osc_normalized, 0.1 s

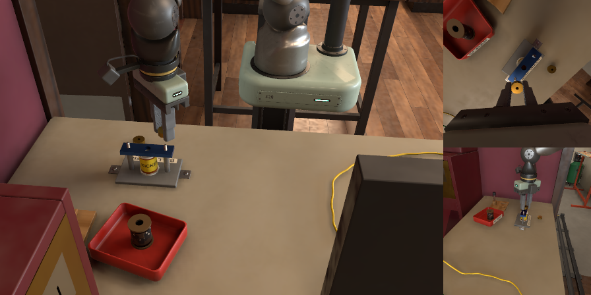R 509 -218 106, 0 0 -100, -72 -69 0, 23. Camera 1155 -41 601, -77 -8 -63, -11 99 1

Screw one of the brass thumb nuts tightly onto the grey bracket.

[0.005, 0.001, -0.010, 0.002, -0.001, 0.019, 1.00]
